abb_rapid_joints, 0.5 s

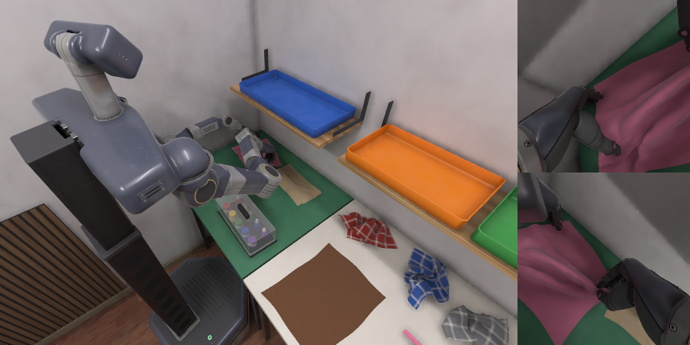R joints -1 54 -74 56 17 -67 72, 599 27 44, 0 0 -100, 99 -13 0, 0, tips 16 42 123, 21 55 125, 4 54 125, -12 50 122, -28 52 110. L joints 17 42 -29 47 29 -48 -17, 667 203 13, 1 0 -100, -96 28 -2, 96, tips 15 8 124, 21 -106 124, 4 -107 125, -13 -107 121, -28 -104 102. Torso joints 601. Base. Camera -118 -653 915, 50 51 -69, 67 -74 -6
T_ROB_R: MoveAbsJ [-0.7,54.4,-74.0,56.1,16.8,-66.7,71.7], vmax, fine, tool0;
T_ROB_R: g_MoveTo 0.0;
T_ROB_R: Set_thumb [16.0,41.6,122.7];
T_ROB_R: Set_index [21.1,55.2,125.2];
T_ROB_R: Set_middle [4.3,53.8,124.7];
T_ROB_R: Set_ring [-12.5,50.3,121.6];
T_ROB_R: Set_little [-27.6,51.7,109.6];
T_ROB_L: MoveAbsJ [17.2,41.9,-29.1,46.8,29.2,-48.3,-16.7], vmax, fine, tool0;
T_ROB_L: g_MoveTo 96.0;
T_ROB_L: Set_thumb [14.6,8.1,123.7];
T_ROB_L: Set_index [21.0,-106.0,124.0];
T_ROB_L: Set_middle [3.9,-107.5,124.8];
T_ROB_L: Set_ring [-12.7,-106.6,121.4];
T_ROB_L: Set_little [-28.2,-104.3,102.2];
Set_torso [600.8];
Set_base [0.0,0.0,0.0];

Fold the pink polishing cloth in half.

T_ROB_R: Set_thumb [16.6,55.5,116.8];
T_ROB_R: Set_index [19.8,45.8,122.0];
T_ROB_R: Set_middle [4.5,50.1,122.9];
T_ROB_R: Set_ring [-12.5,50.9,121.6];
T_ROB_R: Set_little [-27.5,51.6,109.6];
T_ROB_L: MoveAbsJ [17.9,40.9,-29.1,47.7,29.1,-48.3,-17.1], vmax, fine, tool0;
T_ROB_L: Set_thumb [15.8,12.4,122.2];
T_ROB_L: Set_index [20.9,-106.1,124.5];
T_ROB_L: Set_middle [3.9,-105.5,125.5];
T_ROB_L: Set_ring [-12.6,-107.0,122.0];
T_ROB_L: Set_little [-28.1,-104.5,102.2];
Set_base [-0.2,0.1,0.0];
